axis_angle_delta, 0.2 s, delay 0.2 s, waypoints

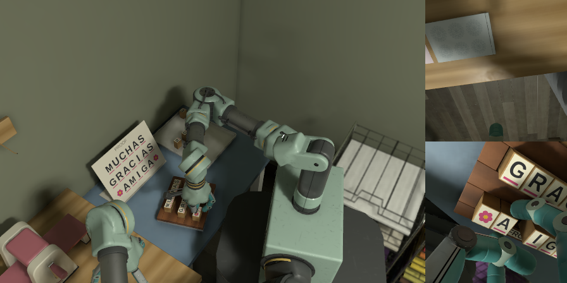R 337 -106 57, 0 1 -100, -2 -100 -1, 35, tips 0 27 106, 21 13 147, -21 12 146. L 412 227 248, 0 0 -100, 0 -100 0, 142, tips 0 82 147, 71 -41 147, -71 -41 147. Base. Camera 119 580 1161, 16 -66 -73, -97 -23 0

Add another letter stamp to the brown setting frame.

right position: 1.1 -3.8 2.8; rotation: -0.97 0.23 -0.10 0.9; gripper: 3.4; thumb: 0.0 0.0 0.0; index: -0.1 -0.1 0.0; middle: 0.0 0.0 0.0
left position: 0.0 0.0 0.0; rotation: 0.24 -0.97 -0.04 0.1
base: 0.0 -0.1 0.0
